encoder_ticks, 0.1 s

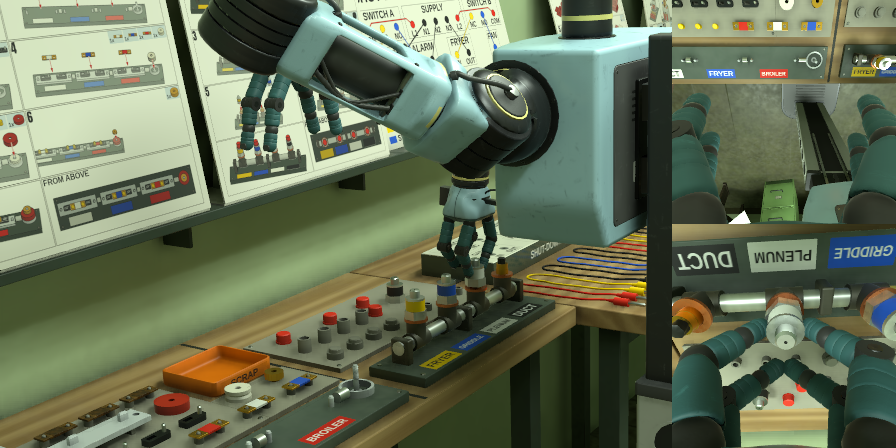R joints 57 69 -74 129 68 -83 -29, 375 -237 104, 8 0 -100, 3 100 1, 23, tips 19 -18 130, 19 21 131, -19 6 127, -19 -7 127. L joints 142 56 -110 118 -54 98 -30, 358 201 389, 0 0 -100, 0 -100 0, 112, tips 19 66 131, 19 -66 131, -19 -66 131, -19 66 131. Torso joints 737. Base. Camera -544 1279 597, 60 -77 -23, -79 -60 -5
2692,2836,1211,3518,2818,1103,1717,23,19,-18,130,19,21,131,-19,6,127,-19,-7,127,3665,2684,792,3392,1431,3165,1703,112,19,66,131,19,-66,131,-19,-66,131,-19,66,131,737,0,0,2048

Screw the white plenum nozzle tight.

2669,2826,1238,3513,2806,1056,2112,7,19,-9,127,19,4,125,-19,5,126,-19,-6,126,3664,2683,791,3390,1430,3165,1702,112,19,66,131,19,-66,131,-19,-66,131,-19,66,131,737,0,0,2048
